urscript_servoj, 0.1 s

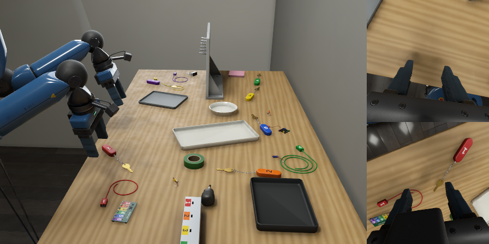R joints -25 9 107 10 -103 -143, 462 7 108, 12 25 -96, 13 96 26, 64. L joints 26 -2 117 6 -96 157, 448 370 97, 34 4 -94, 3 -100 -3, 54. Torso joints 705. Base. Camera 765 -939 617, -6 91 -42, 100 6 -1
servoj([-0.4387, 0.1535, 1.8713, 0.1822, -1.8045, -2.4939]) # right
rq_move(81) # right
servoj([0.4612, -0.0375, 2.0491, 0.1134, -1.6810, 2.7391]) # left
rq_move(109) # left
set_torso([0.705])
set_base([0.000, 0.000, 0.0000])

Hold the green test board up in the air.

servoj([-0.3929, 0.1390, 1.8761, 0.2304, -1.7786, -2.2144]) # right
rq_move(121) # right
servoj([0.4631, -0.0271, 2.0430, 0.2060, -1.7261, 2.6749]) # left
rq_move(131) # left
set_base([0.000, 0.000, -0.0001])
